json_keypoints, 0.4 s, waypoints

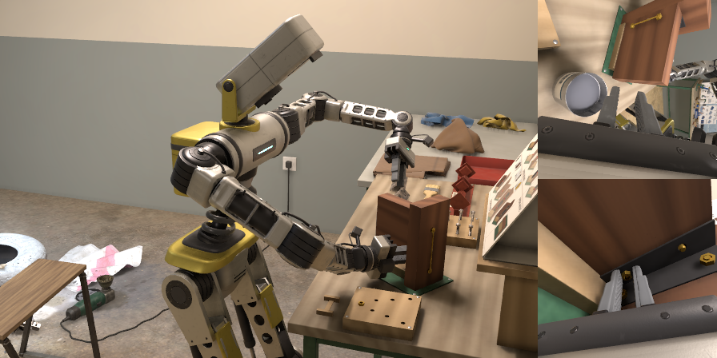R 454 180 890, 65 76 -8, 28 -13 95, 17. L 336 406 1007, 21 -74 -64, -29 -67 68, 24. Base. Camera 880 -1400 1667, -45 83 -33, 88 47 0
{"right": {"points": [375.7, 89.7, 900.5, 448.6, 182.7, 872.8, 458.9, 177.8, 908.0]}, "left": {"points": [311.4, 494.4, 1083.2, 330.1, 390.8, 1021.6, 342.7, 420.3, 991.5]}, "base": [0.0, 0.0, 0.000]}

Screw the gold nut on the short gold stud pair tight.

{"right": {"points": [378.7, 88.5, 902.5, 450.0, 182.4, 875.2, 461.2, 177.0, 904.1]}, "left": {"points": [311.4, 494.3, 1083.3, 330.1, 390.6, 1021.8, 342.7, 420.1, 991.6]}}
